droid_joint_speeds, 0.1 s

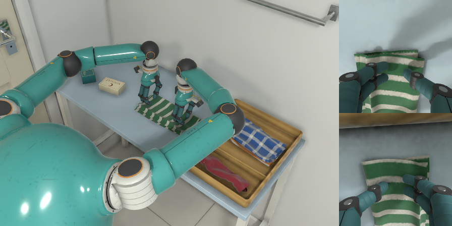R joints 118 55 -81 85 -84 86 68, 586 -136 29, -2 0 -100, -98 22 1, 24, tips 0 -21 146, 12 20 146, -12 20 147. L joints 117 35 -71 63 -92 93 40, 625 38 28, 0 0 -100, 97 -22 0, 24, tips 0 21 145, 12 -20 147, -12 -20 147. Torso joints 315. Base. Camera -309 -545 966, 65 34 -68, 47 -88 1

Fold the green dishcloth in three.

[-0.04, 0.01, 0.00, 0.02, -0.01, -0.04, 0.00, 0.81, 0.000, 0.000, 0.000, 0.000, 0.000, 0.000, 0.000, 0.000, 0.000, -0.02, -0.01, -0.01, 0.00, -0.01, -0.02, 0.00, 0.81, 0.000, 0.000, 0.000, 0.000, 0.000, 0.000, 0.000, 0.000, 0.000, 0.000, 0.000, 0.000, 0.00]
